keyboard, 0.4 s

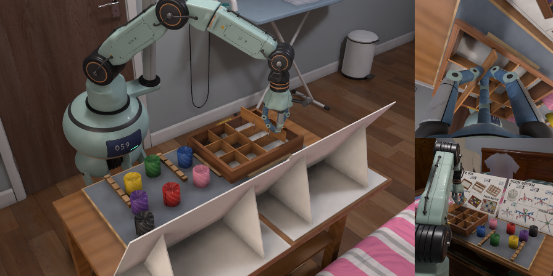R 219 767 1175, 2 100 0, -79 1 -61, 0, tips 0 -9 146, 5 5 145, -5 5 145. Base. Camera 869, -1 56 83, 100 1 0

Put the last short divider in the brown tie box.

> f6 i1 j1 z34
